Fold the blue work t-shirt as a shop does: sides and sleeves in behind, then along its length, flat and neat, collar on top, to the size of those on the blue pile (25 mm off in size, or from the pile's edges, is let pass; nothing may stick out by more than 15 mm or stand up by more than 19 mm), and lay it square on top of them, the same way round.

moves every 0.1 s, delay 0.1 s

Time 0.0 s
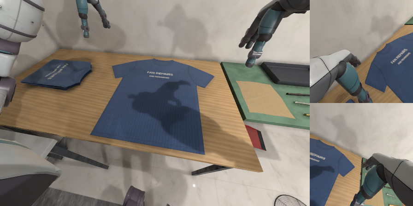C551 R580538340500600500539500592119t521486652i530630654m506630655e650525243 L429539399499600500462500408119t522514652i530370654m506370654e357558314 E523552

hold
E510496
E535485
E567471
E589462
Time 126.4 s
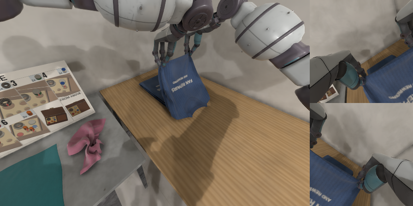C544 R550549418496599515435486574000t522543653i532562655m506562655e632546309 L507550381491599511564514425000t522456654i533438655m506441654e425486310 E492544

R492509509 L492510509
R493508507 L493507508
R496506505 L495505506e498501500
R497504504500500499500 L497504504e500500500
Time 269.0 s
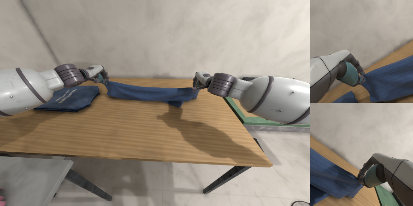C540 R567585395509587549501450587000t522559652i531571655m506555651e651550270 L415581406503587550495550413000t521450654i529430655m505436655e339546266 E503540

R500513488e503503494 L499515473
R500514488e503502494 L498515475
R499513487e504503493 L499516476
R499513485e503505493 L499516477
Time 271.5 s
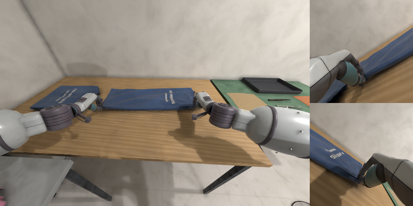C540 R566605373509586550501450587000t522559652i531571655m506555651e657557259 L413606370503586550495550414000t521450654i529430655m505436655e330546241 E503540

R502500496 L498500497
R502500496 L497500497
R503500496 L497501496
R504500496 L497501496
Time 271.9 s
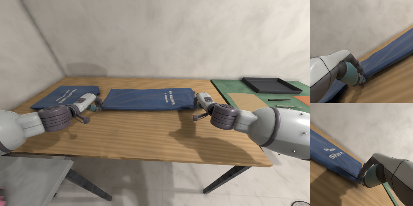C540 R567605372509586550501450587000t522559652i531571655m506555651e657557258 L412606369503586550495550414000t521450654i529430655m505436655e329546240 E503540

R503500496 L497501497
R502500497
L499500499
hold
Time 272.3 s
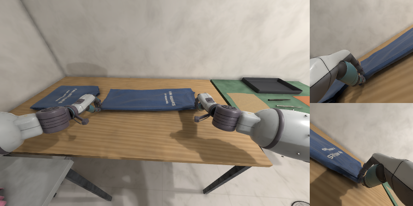C540 R568605370509586550501450587000t522559652i531571655m506555651e658557256 L411606368503586550495550414000t521450654i529430655m505436655e329545238 E503540

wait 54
Rt503520490i498482492m500499499 Lt503471487i500518492m501507496
Rt502504496i499493496m500509501 Lt501488494i500507497m501497499
Rt501487500i499508499m499519503 Lt500508499i500493499m501487500
Rt501479502i500512500m499524504 Lt499517500i499487500m501481501
Rt501476503i499512500m499520504 Lt499519500i500485500m500483500
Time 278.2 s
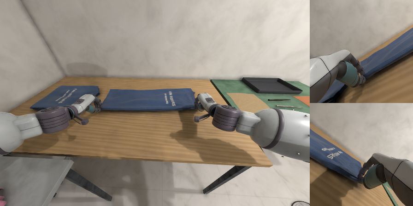C540 R568605370509586550501450587000t522559650i531573654m506558649e658557256 L411606368503586550495550414000t522451653i530430654m506433653e329545238 E503540

Rt499480502i499507500m500513501 Li500490501m500489501
Rt499490500i499502500 Lt500505500i500497500m500496500
Rt499496500 Lt500500501
Lt500499500m500501500
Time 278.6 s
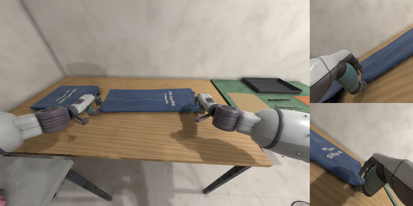C540 R568605370509586550501450587029t522533653i530584654m505581654e658557256 L411606368503586550495550414032t521469653i530416655m506416654e329545238 E503540

Li500501500
hold
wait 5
R500498498e501495500 L499498499
R500494495 L499493496
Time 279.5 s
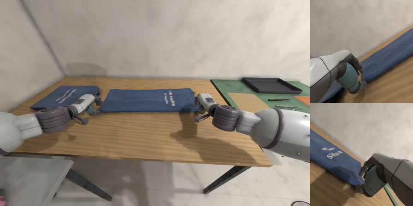C540 R568605370509586550501450587030t521532653i530584654m505583654e658557256 L411606368503586550495550414030t521468653i530417654m506417654e329545238 E503540

R500487492499500500500 L498486492499500500500
R499481488 L498480487
R500476487498500500500 L499477486498500501500
R501477488496499500500 L500476488496499501500
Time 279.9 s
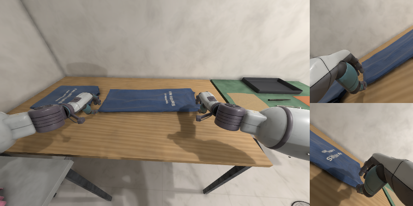C540 R568600367509587549501451587030t521532653i530584654m505583654e660554254 L410601365503587549495549413030t521468653i530417654m506417654e328542234 E503540

R502479491495497501500 L502478491495498500500
R504480493494496501500 L504480492494497500500
R507481493494496501500 L507480492494497500500
R509482493494496501500e506482487 L509481492494498500500
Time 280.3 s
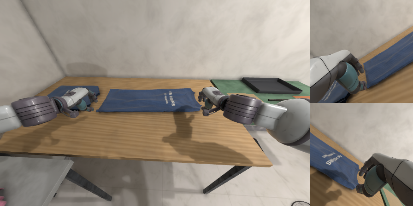C540 R569591362507590543498457590030t521532653i530583654m505583654e662548250 L411591360501590544498544410030t521468653i530417654m506417654e327539232 E503540

R512483494494496500500 L511482493494498500500
R513484496494496500500 L513483495494497500500
R513488498494497501500 L513487496494497500500
R510491499495497501500 L511491498495498501500
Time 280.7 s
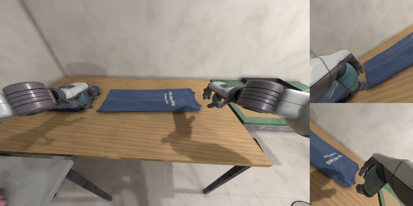C540 R573583359504593536493465593030t521532653i530583654m505583654e665542244 L415583356500593535501535407030t521468653i530417654m506417654e328540236 E503540

R507494500 L507494499
L503497499499500500500
hold
hold
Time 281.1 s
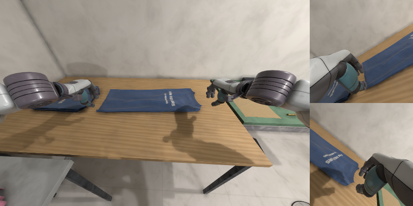C540 R576581359502595531491469595030t521532653i530583654m505583654e666540241 L418581355499595531503531405030t521468653i530417654m506417654e329540240 E503540

hold
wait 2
R500501500
hold
hold
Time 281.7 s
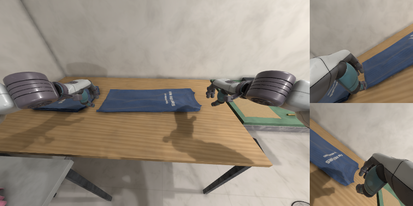C540 R576581359502595531491469595030t521532653i530583654m505583654e666540242 L419581355499595531503531405030t521468653i530417654m506417654e329540240 E503540

hold
R502500500499499500500t500497500i500503500m500504500 L505498500500499500500t500504500i500496500m500496500e501497506
R503499499t500495500i500505500m500506500 L510495499499498500500t500505500i500494500m500494500
R504498499499499500500 L515492499499498500500
R505498499499498500500 L519492497498498499500
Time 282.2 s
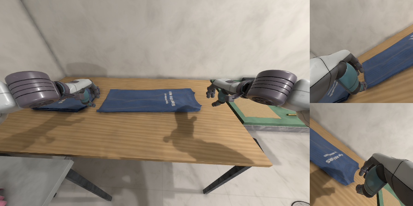C540 R577581359502595531490470595035t521530653i530586654m505586654e666540241 L421579355499595531504531405036t521470653i530414654m506414654e330540243 E503540

R506498499499497500500 L524489497498497499500
R507498498499497501500 L528486496498496499500
R508498498498496501500 L534484495498495499500
R509497498498496500500 L538483494497495499500
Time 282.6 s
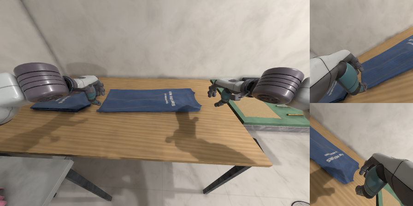C540 R579580358501596529487471595040t521528653i530588654m505589654e667539238 L431575354499596528509528404041t521472653i530411654m506411654e334541254 E503540

R510497498498496500500 L542484494497494499500e526501554
R511497497497495501500 L544484493497494499500e531497556
R511496497497495501500 L545485493496494499500e536497557
R511496497498495500500 L546488492496494499500e540498556
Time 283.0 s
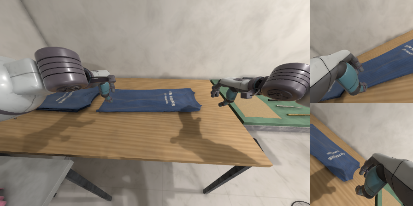C540 R583579357499597526480475595040t521528653i530588654m505589654e668538233 L448568351500597525518524405041t521472653i530411654m506411654e345542276 E503540

R510498497498495500500 L546491492496494499500e545497554
R510497497497495501500 L546493492497494499500e546487549
R510497497497495501500 L547496492497494499500e544472543
R511497497498495501500 L547498491498495498500e543458535
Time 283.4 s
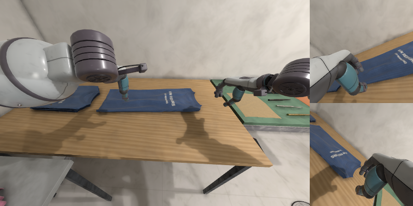C540 R587577355496598522473478594040t521528653i530588654m505589654e669537229 L468563347500598520527519406041t521472653i530411654m506411654e363539299 E503540

R511497496498495500500 L547499490498495498500e546453531
R511497496497496500500e500502496 L547499490498495499500e548450527
R510498497497496501500e501497495 L548500490498495499500e551449523
R510498497498495501500 L548499490498495498500e553446517
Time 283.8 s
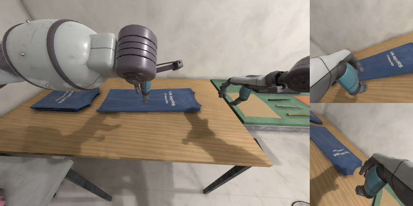C540 R592576354495598518466482592040t521528653i530588654m505589654e670537227 L488563343501599517535516408041t521472653i530411654m506411654e383520313 E503540

R510498496498495500500 L548500488498495498500e555446512
R510498496497495500500 L548498488499495498500e558444506
R510498497497495500500 L548499489499495498500e559455504
R510499497498495500500 L548500488498495498500e557477507
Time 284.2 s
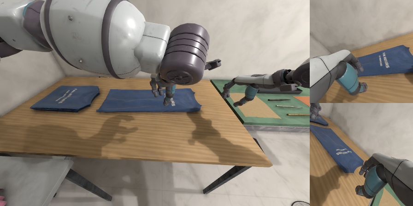C540 R596576352493599514459485590040t521528653i530588654m505589654e670536224 L510563338502599515543513410041t521472653i530411654m506411654e408496319 E503540

R510498497498495500500 L548500488498495498500e555495510
R510498497497495500500 L548500488499496498500e553500509
R510499496497495500500 L548501488499496498500e553498505
R510498496498496500500 L547501487499495498500e554486497
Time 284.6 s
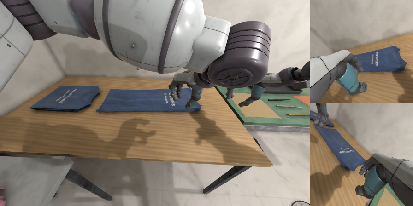C540 R601575350492599509452488587040t521528653i530588654m505589654e670535223 L531563333504599513550510414041t521472653i530411654m506411654e433490322 E503540

R510498495498496500500 L547505486500496498500e554486494
R510498495498495500500 L546508486500496498500e552497496
R509499496497495500500 L544512487500496498500e548511500
R508499497497496500500 L541513488500496498500e544521502
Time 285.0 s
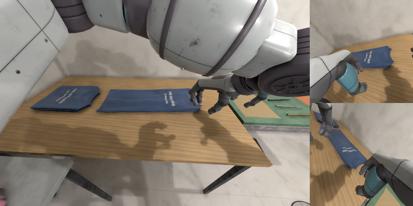C540 R605574348492599506446491584040t521528653i530588654m505589654e670535222 L551565327505599513556508417041t521472653i530411654m506411654e457487321 E503540

R508500498498496500500 L537513488500497498500
R507500497498496500500 L532512489500498498500
R506499497 L527510491500498498500
R504499497499498500500 L522509492500498499500
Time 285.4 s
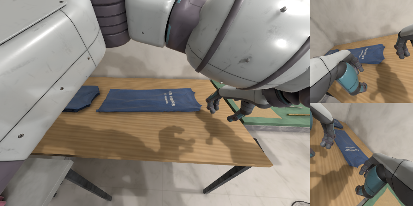C540 R608574346491600501441494581040t521528653i530588654m505589654e670535222 L568570322507599513560506420041t521472653i530411654m506411654e474494321 E503540

R503500498499498500500 L517508494500498499500
R502500499499498500500 L513506496
R501500500 L507503498
Le501498499
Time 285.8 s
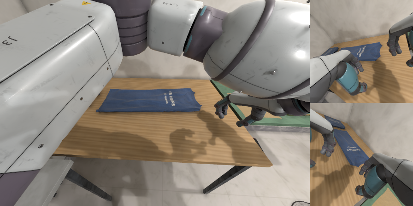C540 R610574345491600500439495579040t521528653i530588654m505589654e670535222 L576574319507599513562506422041t521472653i530411654m506411654e483498319 E503540

hold
L499499500
hold
hold
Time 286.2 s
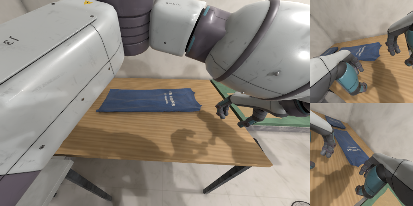C540 R610574346491600500439495579040t521528653i530588654m505589654e670535222 L577574319508599513562506422041t521472653i530411654m506411654e484497319 E503540

B500499502
B501496508
B503492516
B505487525
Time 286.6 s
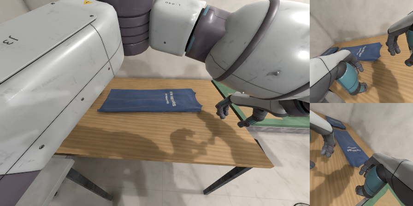C540 R610573346491600500439495579040t521528653i530588654m505589654e670535221 L577574319508599513562506422041t521472653i530411654m506411654e484497319 E503540

B507482533
B508478541
B509475548
B511472554
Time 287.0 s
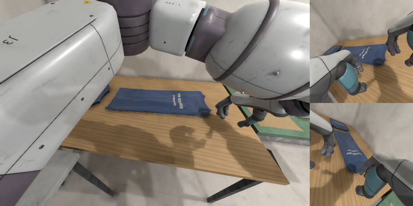C540 R610574346491600500439495579040t521528653i530588654m505589654e669535218 L576574319508599513562506422041t521472653i530411654m506411654e485497319 E503540

B512470559
B513468564
B514466567
B515464570
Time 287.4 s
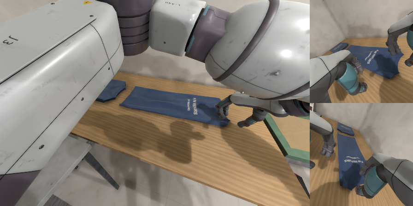C540 R610574346491600500439495579040t521528653i530588654m505589654e669535217 L576574319508599513562506422041t521472653i530411654m506411654e485497319 E503540

B515463571
B515463572
B515464571
B514465570
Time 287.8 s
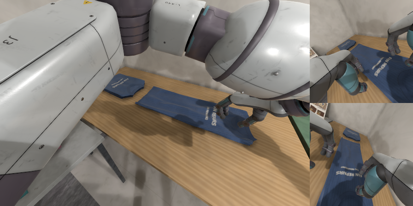C540 R610574346491600500439495579040t521528653i530588654m505589654e669535217 L576574319508599513562505422041t521472653i530411654m506411654e485497319 E503540

B513466567
B513468563
B512470558
R500500500 B510473552
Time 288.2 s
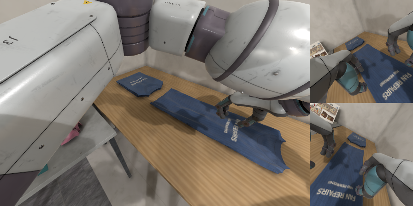C540 R610574346491600500439495579040t521528653i530588654m505589654e669535218 L576574319508599513562505422041t521472653i530411654m506411654e485497319 E503540

B509476546
B508480539
B506484532
B504488523
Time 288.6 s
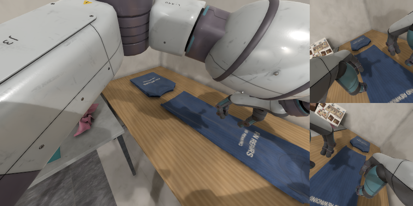C540 R610574345491600500439495579040t521528653i530588654m505589654e669535220 L576574319508599513562505422041t521472653i530411654m506411654e484497319 E503540

B503492515
hold
hold
hold
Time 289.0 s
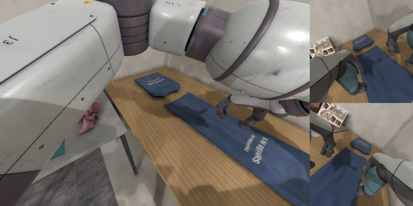C540 R610574345491600500439495579040t521528653i530588654m505589654e670535222 L576574319508599513562505422041t521472653i530411654m506411654e483497319 E503540

hold
hold
hold
E493501
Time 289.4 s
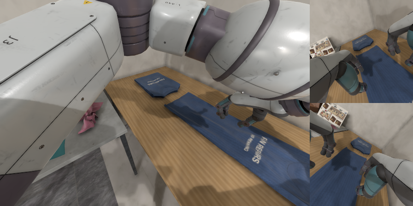C540 R610574345491600500439495579040t521528653i530588654m505589654e670535222 L576574319508599513562506422041t521472653i530411654m506411654e484497319 E503540

E470502
E440504
E414506
E406507
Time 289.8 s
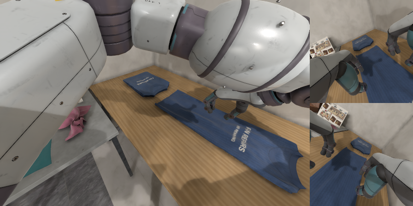C540 R591573361492600499427495569040t521528653i530588654m505589654e669535248 L562574330506599514573506432041t521472653i530411654m506411654e470497316 E494541

E419506
E448504
hold
hold
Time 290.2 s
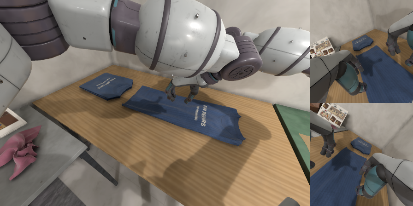C542 R545573383492600496409495542040t521528653i530588654m505589654e655534301 L527573345501599515591506459041t521472653i530411654m506411654e444497302 E476542

hold
hold
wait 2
R499502500 L499504501
R498506500499500501500 L499508503
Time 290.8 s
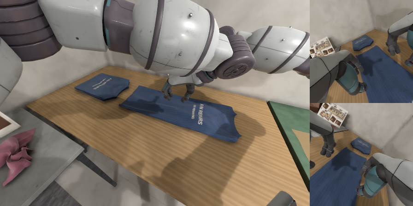C542 R542573384493600496409495540040t521528653i530588654m505589654e653534304 L525573345501599515592506460041t521472653i530411654m506411654e443496301 E475542

R496512501 L498513505501500499500
R495518502498499501500 L498518506502499499500e495519505
R494521501 L498521506502499499500e493532508
R494522501 L498522507e494530507
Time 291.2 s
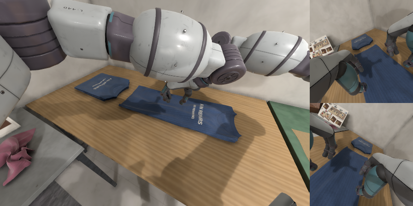C542 R540579385491599493408495540040t521528653i530588654m505589654e652535305 L524580347501599517592505461041t521472653i530411654m506411654e442501303 E475542

R494521501499500501500 L498522507502500499500e495528506
R496522500498500501500 L499522505e495530505
R497523499 L499523504e496527504
R497522500499499500500 L499523504501499500500e499529504
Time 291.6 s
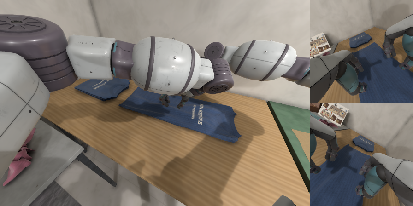C542 R538588385491599491408495540040t521528653i530588654m505589654e651537306 L523589350503598519592505461041t521472653i530411654m506411654e440515306 E475542

R497523500 L500522503e496533503
R498523500 L500522503501500499500e496537502
R498521499500500501500 L499521503e497536501
R498521498 L500521502501500500500e500527501
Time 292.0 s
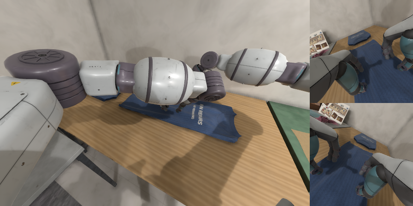C542 R537599385491599490408495539040t521528653i530588654m505589654e650539307 L523599352503598519592505462041t521472653i530411654m506411654e439529307 E475542

R499515500 L500516502e500514500
R500510500 L501511501e501506500
R500505499 L500505500
L500502499
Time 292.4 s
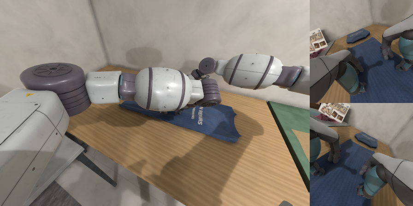C542 R536605385490599490408494539040t521528653i530588654m505589654e650540308 L523606352503598520592505462041t521472653i530411654m506411654e439537307 E475542

hold
hold
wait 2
R500502500 L500502500e500506500
R500504500 L500504500e498514499
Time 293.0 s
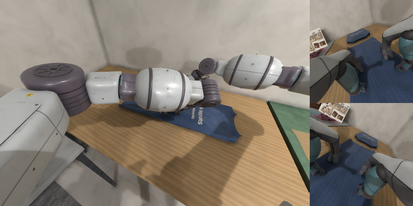C542 R536605384490599490408494539040t521528653i530588654m505589654e650540308 L523606352503598520592505462041t521472653i530411654m506411654e439537307 E475542

R500505500 L500505500e499516499
R500505501 L500504500e499513499
R500505500 L500505500
R500504500 L500504500
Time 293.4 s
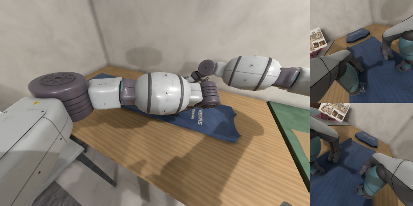C542 R536607385490599490408495539040t521528653i530588654m505589654e650540308 L523608352503598520592505462041t521472653i530411654m506411654e438543307 E475542

L500502500
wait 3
R500502500t500499501 L500503500
R500504500 L500504500
R500505500m500500501 L500504500t500501500
R500506500 L500505501t500501501m500500501
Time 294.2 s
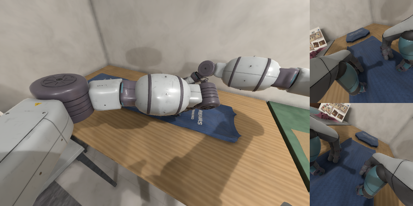C542 R536608385490599490408494539040t521528653i530588654m505589654e650541308 L523609353503598520592505462041t522472653i530411654m506411654e438544307 E475542

Rm501500501 L500505501t499502501
hold
Rt500498500
hold
Rt500502500i500499500m500498500 Lt499499500i500501500m500502500
Rt500505500i500495500m500495500 L500505501t499495500i500504500m500505500
R500504500m500495500 L500504501
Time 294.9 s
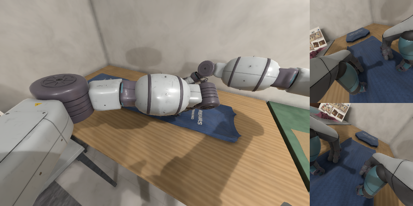C542 R536608385490599491408495539039t521528653i530588654m506588655e650541309 L523609353503598520592505462040t522472654i530411654m506412655e438544307 E475542

Rt500505500i500495500m500495500 Lt500495500i500504500m500505500
Rt500505500i500495500m500494500 Lt500494499i500504500m500505500
Rt500505500i500495500 Li500504500m500505500
Rt500505500i500495500m500494500 Lt499495500i500504500m500505500
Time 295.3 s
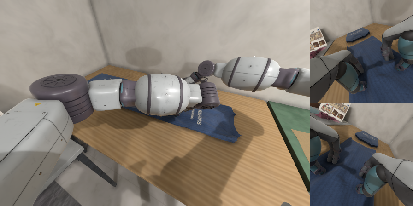C542 R536608385490599490408495539029t521532654i530581655m506581655e650541309 L523609353503598520592505462030t522468653i530417654m506417655e438544307 E475542

Rt500506500i500495500m499494500 Lt499496500i500504500m500505500
Rt500506500i500495500m499494500 Lt499496500i500504500m500505500
Rt500506500i500495500m500494500 Lt499494500i500504500m500505500
Rt500507499i500495500m500494499 Li500504500m500505500
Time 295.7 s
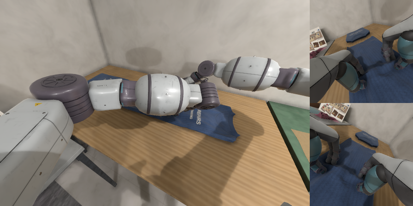C542 R536608385490599491408495539018t522537654i529575655m505575655e650541309 L523609353503598520592505462022t522465654i530422654m506422654e438544307 E475542

Rt500507499i500495500m500494499 Lt500494499i500504500m499505500
Rt499507500i500495500m500494500 Lt500493499i500505500m499505500
Rt499506500i500494500m500495500 Li500505500m500505500
Rt499501500i500494500m500499500 Li500505500m500499500
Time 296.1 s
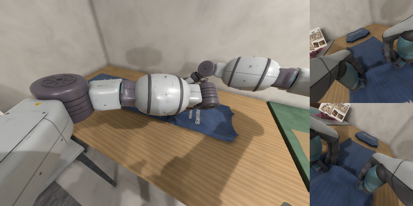C542 R536608385490599491408494539008t522541654i529570655m506570655e650541309 L523609353503598520592505462012t522459653i530426655m506428654e438544307 E475542

Ri500494500 Lt499495500i500506500
Rt500500499i500493499 Lt499499500i500506500
Rt500510498i500495498m500497499 Li500507500
Rt501521494i500489495m501494498 Li500509499
